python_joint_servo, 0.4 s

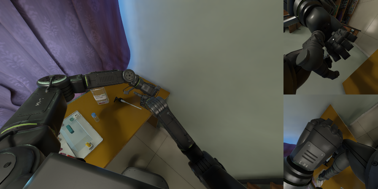R joints 27 3 -49 106 10 -72 156, 506 132 936, 45 88 -17, 39 -36 -85, 28, tips 13 -11 102, 15 28 54, 4 31 59, -8 26 50, -20 32 47. L joints 74 42 -90 91 121 -39 -98, 541 56 921, 43 -32 -84, 41 90 -13, 2, tips 13 -11 104, 16 -25 75, 4 -26 63, -8 -34 55, -18 -33 50. Torso joints 730. Base. Head 14 49. Camera 130 21 1397, 64 16 -75, 25 -97 0
right.servo_j([0.473, 0.054, -0.861, 1.845, 0.178, -1.257, 2.731])
right.gripper.move(0.028)
right.move_thumb(0.013, -0.011, 0.102)
right.move_index(0.015, 0.028, 0.054)
right.move_middle(0.004, 0.031, 0.059)
right.move_ring(-0.008, 0.026, 0.050)
right.move_little(-0.020, 0.032, 0.047)
left.servo_j([1.296, 0.740, -1.571, 1.595, 2.119, -0.689, -1.703])
left.gripper.move(0.002)
left.move_thumb(0.013, -0.011, 0.104)
left.move_index(0.016, -0.025, 0.075)
left.move_middle(0.004, -0.026, 0.063)
left.move_ring(-0.008, -0.034, 0.055)
left.move_little(-0.018, -0.033, 0.050)
torso.move(0.730)
base.move(0.000, 0.000, 0.000)
head.move(0.251, 0.849)

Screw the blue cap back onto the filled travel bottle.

right.servo_j([0.474, 0.054, -0.861, 1.845, 0.177, -1.258, 2.731])
right.gripper.move(0.000)
right.move_thumb(0.016, 0.049, 0.097)
right.move_index(0.020, 0.040, 0.059)
right.move_middle(0.005, 0.033, 0.048)
right.move_ring(-0.009, 0.035, 0.053)
right.move_little(-0.016, 0.030, 0.043)
left.servo_j([1.295, 0.741, -1.571, 1.595, 2.119, -0.689, -1.705])
left.gripper.move(0.005)
left.move_thumb(0.013, -0.011, 0.105)
left.move_index(0.016, -0.027, 0.065)
left.move_middle(0.005, -0.032, 0.054)
head.move(0.248, 0.848)
